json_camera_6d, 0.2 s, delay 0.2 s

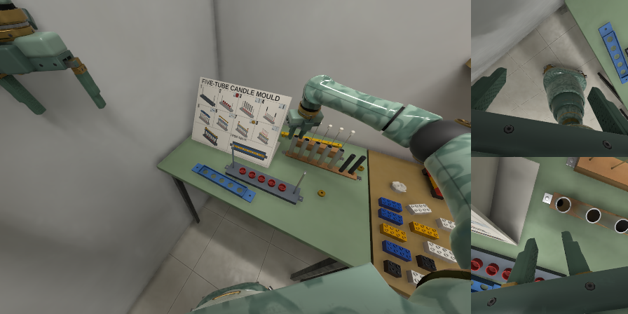R 247 -87 644, 0 55 84, 100 -6 4, 33. L -362 -114 341, -1 67 74, 98 -15 14, 110. Base. Camera 1377, 0 -67 -74
{"right": {"position": [0.247, -0.087, 0.644], "rotation": [-0.067, -0.834, 0.548, 0.998, -0.055, 0.038], "gripper": 0.033}, "left": {"position": [-0.362, -0.114, 0.341], "rotation": [-0.209, -0.725, 0.656, 0.978, -0.151, 0.144], "gripper": 0.110}, "base": [0.000, 0.000, 0.000]}

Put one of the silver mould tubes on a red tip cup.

{"right": {"position": [0.271, -0.114, 0.669], "rotation": [-0.342, -0.810, 0.476, 0.938, -0.266, 0.221], "gripper": 0.033}, "left": {"position": [-0.362, -0.114, 0.341], "rotation": [-0.209, -0.725, 0.657, 0.978, -0.150, 0.145], "gripper": 0.110}, "base": [0.000, 0.000, 0.000]}
